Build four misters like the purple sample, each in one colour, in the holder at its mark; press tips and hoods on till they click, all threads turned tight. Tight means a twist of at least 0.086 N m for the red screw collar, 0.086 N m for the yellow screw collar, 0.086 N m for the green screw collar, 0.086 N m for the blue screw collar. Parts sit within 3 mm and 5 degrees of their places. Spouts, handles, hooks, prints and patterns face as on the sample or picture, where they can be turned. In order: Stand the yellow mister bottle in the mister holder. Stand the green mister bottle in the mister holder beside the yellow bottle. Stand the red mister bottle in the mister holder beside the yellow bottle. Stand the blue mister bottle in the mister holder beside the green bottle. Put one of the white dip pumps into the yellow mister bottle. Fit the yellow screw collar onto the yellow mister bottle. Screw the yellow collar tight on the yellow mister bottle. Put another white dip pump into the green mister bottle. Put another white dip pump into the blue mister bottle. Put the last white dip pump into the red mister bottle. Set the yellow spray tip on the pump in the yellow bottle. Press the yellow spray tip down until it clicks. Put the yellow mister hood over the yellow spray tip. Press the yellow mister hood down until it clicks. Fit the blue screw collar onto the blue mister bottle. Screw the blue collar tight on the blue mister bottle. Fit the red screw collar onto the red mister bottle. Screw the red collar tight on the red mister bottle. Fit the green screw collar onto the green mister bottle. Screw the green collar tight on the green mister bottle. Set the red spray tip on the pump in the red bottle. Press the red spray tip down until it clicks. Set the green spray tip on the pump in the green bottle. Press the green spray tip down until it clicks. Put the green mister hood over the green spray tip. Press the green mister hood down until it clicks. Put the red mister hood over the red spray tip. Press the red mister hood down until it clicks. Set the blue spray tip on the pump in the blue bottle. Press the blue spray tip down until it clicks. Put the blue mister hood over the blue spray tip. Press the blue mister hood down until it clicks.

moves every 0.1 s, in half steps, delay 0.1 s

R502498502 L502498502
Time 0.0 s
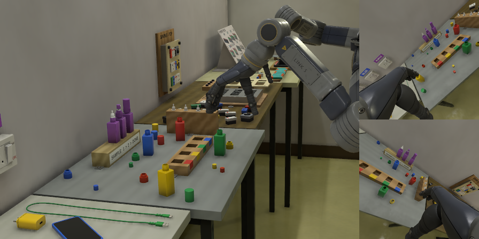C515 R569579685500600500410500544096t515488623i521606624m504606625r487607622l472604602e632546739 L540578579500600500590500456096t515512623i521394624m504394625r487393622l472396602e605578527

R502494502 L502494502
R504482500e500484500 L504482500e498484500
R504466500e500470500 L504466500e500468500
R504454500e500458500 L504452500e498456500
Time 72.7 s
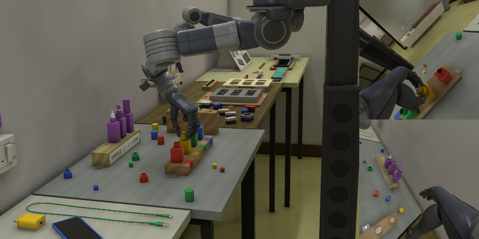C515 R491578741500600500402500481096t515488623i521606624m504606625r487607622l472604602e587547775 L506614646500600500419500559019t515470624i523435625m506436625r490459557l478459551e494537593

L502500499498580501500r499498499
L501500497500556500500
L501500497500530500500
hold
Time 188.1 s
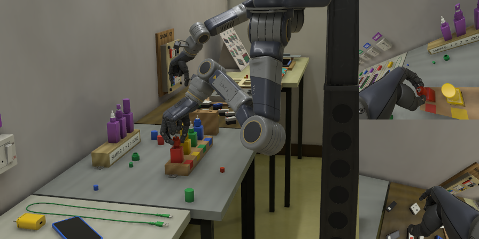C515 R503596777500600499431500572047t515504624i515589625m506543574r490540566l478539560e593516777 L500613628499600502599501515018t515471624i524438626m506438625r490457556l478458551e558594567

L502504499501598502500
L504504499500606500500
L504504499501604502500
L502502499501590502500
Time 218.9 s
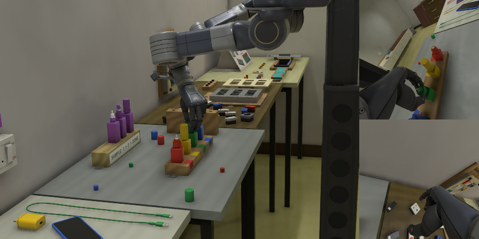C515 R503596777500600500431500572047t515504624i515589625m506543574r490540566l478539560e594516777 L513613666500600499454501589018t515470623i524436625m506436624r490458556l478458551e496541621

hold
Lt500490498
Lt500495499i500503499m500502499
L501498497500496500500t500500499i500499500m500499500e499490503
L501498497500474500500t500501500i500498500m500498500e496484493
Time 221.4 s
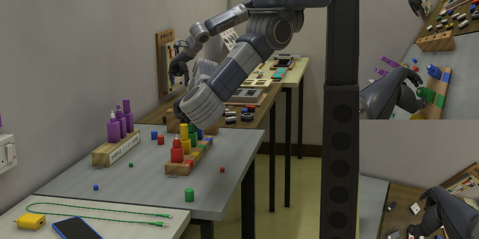C515 R503596777500600500431500572047t515504624i515589625m506543574r490540566l478539560e594516777 L513613666500600500557500418035t515479624i524428625m506428625r490460566l479461560e519572566

hold
hold
hold
hold
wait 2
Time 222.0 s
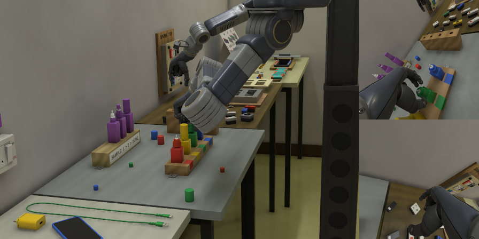C515 R503596777500600500431500572047t515504624i515589625m506543574r490540566l478539560e594516777 L512613666499600499562500422035t515479624i524428625m506428625r490460566l479461560e520575568

hold
L501502497
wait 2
L502500499
hold
Lt500492500i500507500m500507500
L504498494t500498500i499502500m500501500
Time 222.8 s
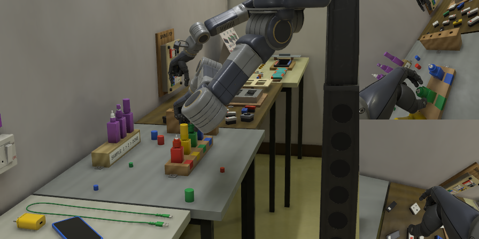C515 R503596777500600500431500572047t515504624i515589625m506543574r490540566l478539560e594516777 L512613666499600499562500422035t515479624i524428625m506428625r490460566l479461560e521575568

L504498492t501494499i499503499m500503499r500500499l500500499
Lt500496500i500505500m500505500r500501500l501500500
Li500504500m500504500r500501500
Lt500497500i500503500m500504500r500500501l500500501
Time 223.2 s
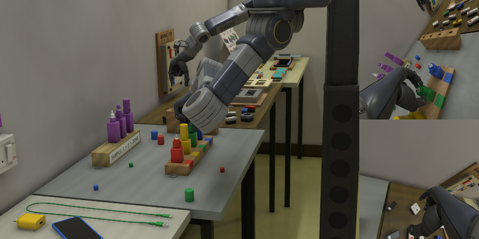C515 R503596777500600500431500572047t515504624i515589625m506543574r490540566l478539560e594516777 L513613665499600499562500422024t515472624i524434625m506433625r490460566l479461559e521575567

L502498499500512500500t500498500i500501500m500501500r500499500
L502500499499536498500t501493498i500503499m500503499r500499498l500499499
L501502497499558498500t501489497i499505499m500505498r500500497l501500497
L503500497500574500500t501488497r500500497l501500497
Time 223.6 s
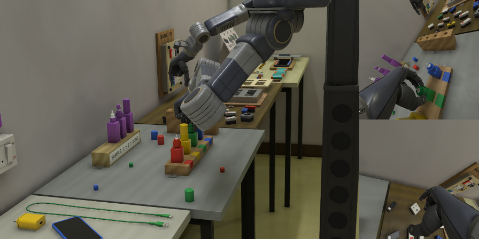C515 R503596777500600500431500572047t515504624i515589625m506543574r490540566l478539560e594516777 L513613666500600499552499414021t515471624i524436625m506435625r490460566l479461560e519571565

L503500497500582500500t500488497i499506499m500506498r500500497l501500497
L501500497501582497500i499507498r500500497
L499500498501580497500t500489497r500500497l500500498e466450519
L500498500502582499500r500500497l500500498
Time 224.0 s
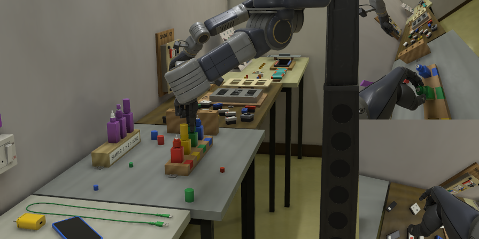C515 R503596777500600500431500572047t515504624i515589625m506543574r490540566l478539560e594516777 L513613665500600498495498400019t516470624i524436625m506436625r490460562l479461556e509552563

L504498499502586499500
L504498499501592497500i499506498r500499497l500499498
L504500501499596498500
L504500501500600500500e463494589
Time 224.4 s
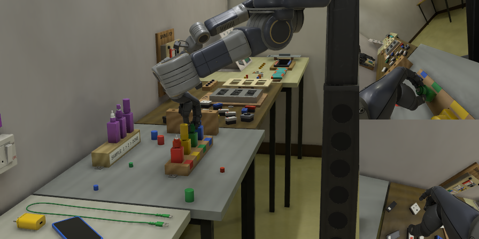C515 R503596777500600500431500572047t515504624i515589625m506543574r490540566l478539560e594516777 L513613665500600499429499429019t516470624i524436625m506436625r490459558l479460553e502552577

L504500499500600500500t499491498i499505499m500505499r499499499l500499499
L502498499500598500500t499489497m500505498e473482599
L501498497500598500500i499506499r500499499l500499499
L501500497500600500500t499490497i500505498r500499499e487478599
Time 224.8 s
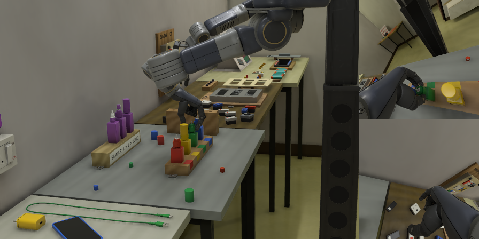C515 R503596777500600500431500572047t515504624i515589625m506543574r490540566l478539560e594516777 L513613666500600499401500487019t516470624i524436625m506436625r490458557l478459552e497550592

L503500497499600498500t500489497
L501500497500598500500t500488497i499506498r500499499e500476584
L501500497500598500500
L501500497500588500500t500491497i499504499e504458570
